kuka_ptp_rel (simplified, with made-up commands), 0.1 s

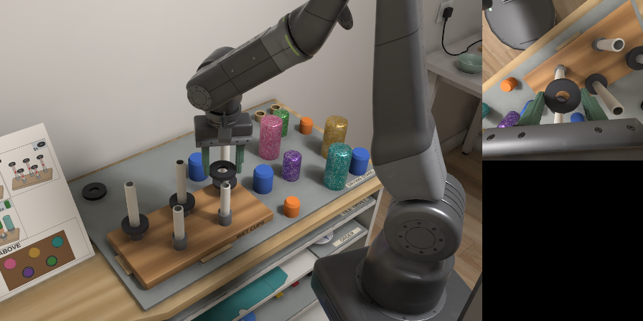R joints -48 27 103 -1 50 58, 375 253 183, 1 0 -100, 17 99 0, 56. Torso joints 532. Base. Camera -401 497 839, 74 -27 -62, -32 -95 3

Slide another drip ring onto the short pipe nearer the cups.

PTP_REL {A1 -0.06, A2 0.03, A3 0.26, A4 0.00, A5 -0.30, A6 0.07}
GRIP(46.1)
